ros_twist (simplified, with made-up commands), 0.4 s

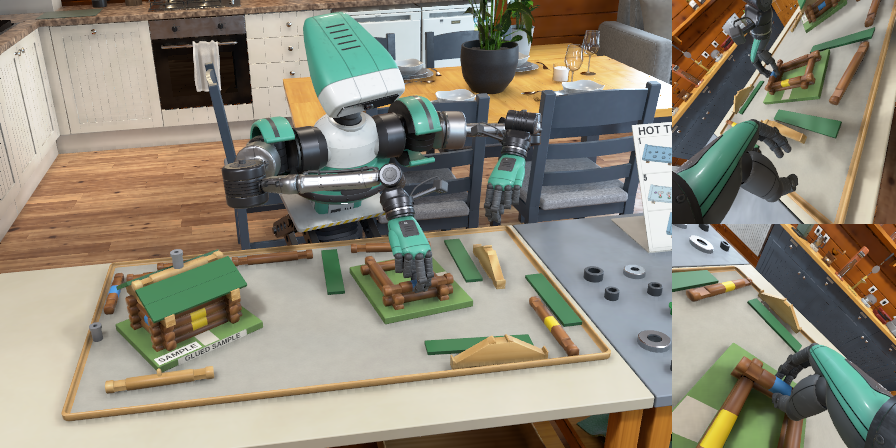R 670 -82 881, 2 0 -100, 99 -11 2, 15, tips 15 32 124, 24 61 126, 7 62 125, -10 43 56, -22 42 51. L 501 219 908, 2 1 -100, -62 78 0, 32, tips 15 -23 124, 24 -70 125, 6 -70 125, -10 -40 66, -22 -39 59. Base. Camera 1822 -694 1627, -85 32 -42, 37 93 -4

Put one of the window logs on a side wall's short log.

right_twist: {linear: {x: 0.000, y: 0.001, z: -0.010}, angular: {x: 0.00, y: 0.00, z: 0.00}}
right_gripper: {position: 0.012}
right_thumb: {thumb_x: -0.008, thumb_y: -0.050, thumb_z: 0.016}
right_index: {index_x: 0.006, index_y: 0.027, index_z: 0.009}
right_middle: {middle_x: 0.002, middle_y: 0.022, middle_z: 0.009}
right_ring: {ring_x: 0.000, ring_y: 0.000, ring_z: 0.000}
right_little: {little_x: 0.000, little_y: 0.000, little_z: 0.000}
left_twist: {linear: {x: 0.000, y: 0.000, z: 0.000}, angular: {x: 0.00, y: 0.00, z: 0.00}}
left_gripper: {position: 0.032}
left_thumb: {thumb_x: 0.000, thumb_y: 0.000, thumb_z: 0.000}
left_index: {index_x: 0.000, index_y: 0.000, index_z: 0.000}
left_middle: {middle_x: 0.000, middle_y: 0.000, middle_z: 0.000}
left_ring: {ring_x: 0.000, ring_y: 0.000, ring_z: 0.000}
left_little: {little_x: 0.000, little_y: 0.000, little_z: 0.000}
cmd_vel: {linear: {x: 0.000, y: 0.000}, angular: {z: 0.000}}
